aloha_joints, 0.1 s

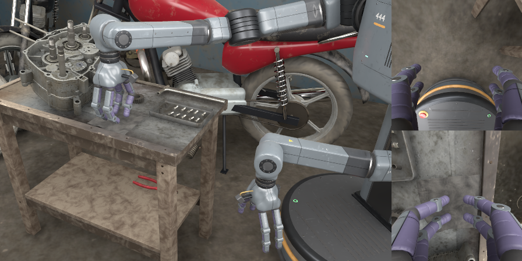R joints 74 20 -57 43 60 -96 -26, 834 -301 689, 0 0 -100, 74 68 1, 28, tips 22 -24 175, 22 23 175, -22 24 175, -22 -23 175. L joints -6 -6 -33 95 -8 -93 123, 452 5 375, 0 0 -100, 0 -100 0, 151, tips 22 88 176, 22 -88 176, -22 -88 176, -22 88 176. Torso joints 386. Camera 943 741 1248, -29 -80 -52, -94 33 2
[-0.104, -0.104, -0.584, 1.662, -0.144, -1.631, 2.139, 1.00, 0.022, 0.088, 0.176, 0.022, -0.088, 0.176, -0.022, -0.088, 0.176, -0.022, 0.088, 0.176, 1.298, 0.358, -1.003, 0.753, 1.055, -1.681, -0.453, 0.19, 0.022, -0.024, 0.175, 0.022, 0.023, 0.175, -0.022, 0.024, 0.175, -0.022, -0.023, 0.175, 0.386]

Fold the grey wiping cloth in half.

[-0.104, -0.104, -0.584, 1.662, -0.144, -1.631, 2.139, 1.00, 0.022, 0.088, 0.176, 0.022, -0.088, 0.176, -0.022, -0.088, 0.176, -0.022, 0.088, 0.176, 1.274, 0.394, -0.976, 0.812, 1.042, -1.702, -0.325, 0.11, 0.022, -0.016, 0.173, 0.022, 0.012, 0.171, -0.022, 0.012, 0.171, -0.022, -0.010, 0.171, 0.386]
